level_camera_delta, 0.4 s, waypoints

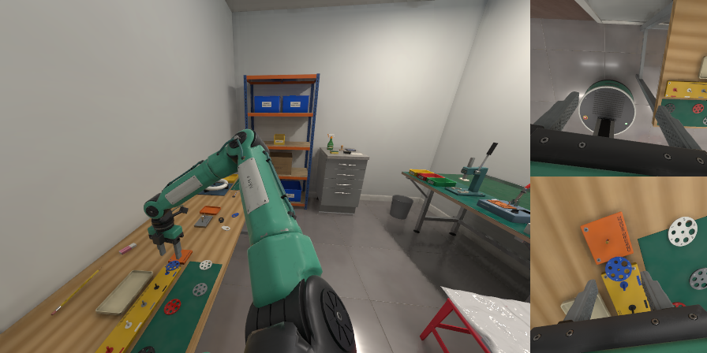R -361 512 535, 0 100 -1, 97 -1 -25, 62. L -503 270 49, 0 100 0, 25 0 97, 110. Camera 584, 0 34 94, 100 0 0

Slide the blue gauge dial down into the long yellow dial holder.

R500515501500500501500 L500500500500500500500
